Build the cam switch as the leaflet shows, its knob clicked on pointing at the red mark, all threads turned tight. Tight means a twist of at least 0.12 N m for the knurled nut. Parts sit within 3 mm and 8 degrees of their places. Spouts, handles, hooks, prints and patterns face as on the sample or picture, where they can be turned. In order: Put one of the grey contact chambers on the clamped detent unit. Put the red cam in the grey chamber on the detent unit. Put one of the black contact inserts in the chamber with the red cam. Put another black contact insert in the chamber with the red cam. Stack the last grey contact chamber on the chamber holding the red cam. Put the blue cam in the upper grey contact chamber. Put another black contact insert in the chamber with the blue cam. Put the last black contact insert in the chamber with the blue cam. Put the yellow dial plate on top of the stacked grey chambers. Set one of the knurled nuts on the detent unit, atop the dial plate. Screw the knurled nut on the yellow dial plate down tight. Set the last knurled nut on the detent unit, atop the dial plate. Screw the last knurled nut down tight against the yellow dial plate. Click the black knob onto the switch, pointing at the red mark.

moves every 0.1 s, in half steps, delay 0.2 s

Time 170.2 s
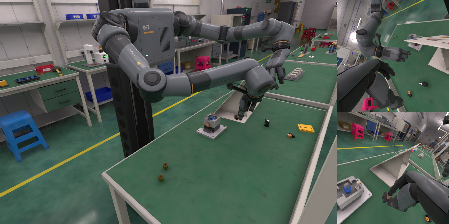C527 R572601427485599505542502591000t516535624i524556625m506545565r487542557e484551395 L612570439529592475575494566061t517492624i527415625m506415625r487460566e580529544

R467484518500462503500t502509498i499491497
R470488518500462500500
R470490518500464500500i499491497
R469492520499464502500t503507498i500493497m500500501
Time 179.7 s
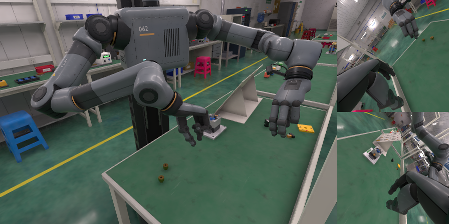C527 R516585364524595479580493559006t517531624i525562625m506544575r487540566e405557385 L578575363507597479570510571061t517492624i527415625m506415625r487460566e605532477

E636500
E618500
E589500
E553500
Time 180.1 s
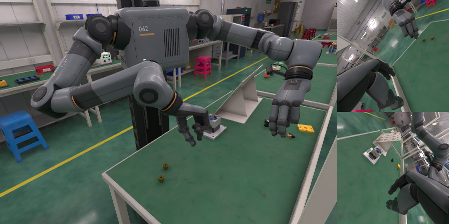C527 R516585364524595479580493559006t517531624i525562625m506544575r487540566e405557385 L578575363507597479570510571061t517492624i527415625m506415625r487460566e605532477

hold
hold
hold
hold
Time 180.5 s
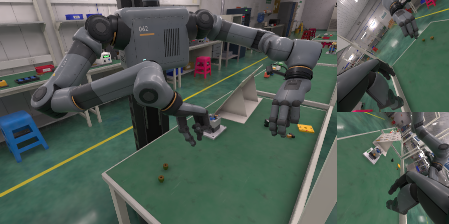C527 R516585364524595479580493559006t517531624i525562625m506544575r487540566e405557385 L578575363507597479570510571061t517492624i527415625m506415625r487460566e605532477

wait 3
Lt500502500i500497501m500505498
Lt500508500i501490501m500519490
Lt500515499i502484500m500537471
Lt500518498i502484498m500535457
